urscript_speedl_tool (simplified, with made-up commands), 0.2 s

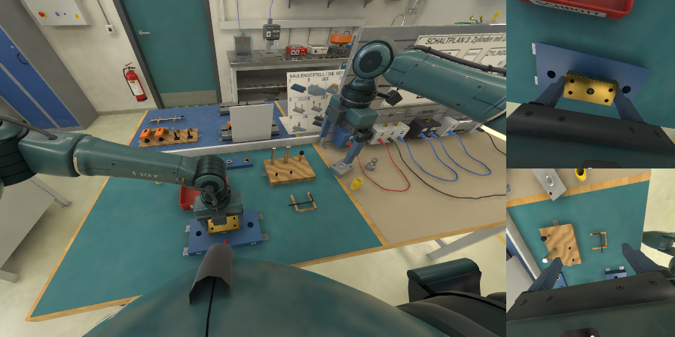R 229 287 379, -1 100 1, 25 1 -97, 110. L -86 461 233, 0 100 0, 99 0 17, 86. Base. Head -10 45. Camera 520, 0 71 71, 100 0 0

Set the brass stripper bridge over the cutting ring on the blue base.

right: speedl(in_tool([0.000, 0.000, 0.000, 0.00, 0.00, 0.00]), a=5)
right: rq_move(0)
left: speedl(in_tool([0.000, 0.000, 0.048, 0.00, 0.00, 0.00]), a=5)
left: rq_move(79)
set_base([0.000, 0.000, 0.00])
set_head([0.00, 0.00])
